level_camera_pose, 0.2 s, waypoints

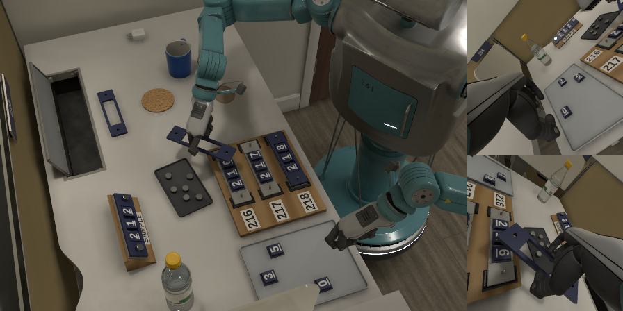R -84 1148 933, 0 100 1, -42 1 -91, 26, tips 17 19 108, 16 76 108, 6 44 63. L 256 1069 592, 0 100 0, 95 0 33, 22, tips 16 -21 107, 16 -73 108, 7 -44 74. Base. Camera 1228, 0 79 62, 100 0 0
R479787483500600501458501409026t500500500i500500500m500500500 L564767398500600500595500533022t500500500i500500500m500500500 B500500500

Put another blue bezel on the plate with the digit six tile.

R485787479500600500436500423012t501519493i503482492m500501499 Li500501500m500500499
